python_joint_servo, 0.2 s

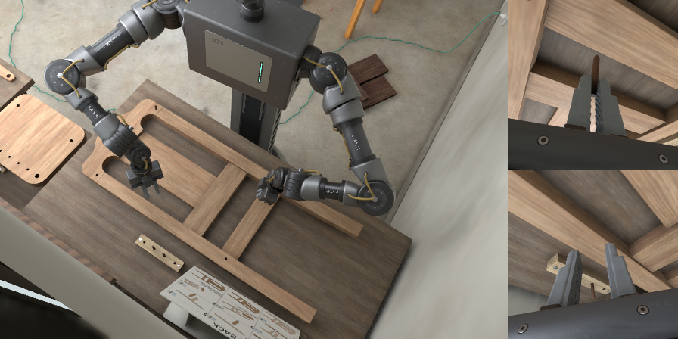R joints 79 31 -109 106 -50 -23 108, 499 -137 123, 21 26 -94, -77 64 1, 26. L joints 67 51 -107 131 -49 -30 72, 325 206 111, 5 -34 -94, 99 13 1, 7. Torso joints 869. Base. Camera 881 326 1551, -40 -12 -91, -43 90 7
right.servo_j([1.373, 0.538, -1.894, 1.856, -0.864, -0.400, 1.878])
right.gripper.move(0.026)
left.servo_j([1.173, 0.882, -1.869, 2.281, -0.847, -0.515, 1.260])
left.gripper.move(0.007)
torso.move(0.869)
base.move(0.000, 0.000, 0.000)

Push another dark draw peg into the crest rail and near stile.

right.servo_j([1.393, 0.420, -1.883, 1.666, -0.865, -0.333, 1.924])
left.servo_j([1.138, 0.968, -1.892, 2.348, -0.841, -0.502, 1.044])
left.gripper.move(0.000)
torso.move(0.868)
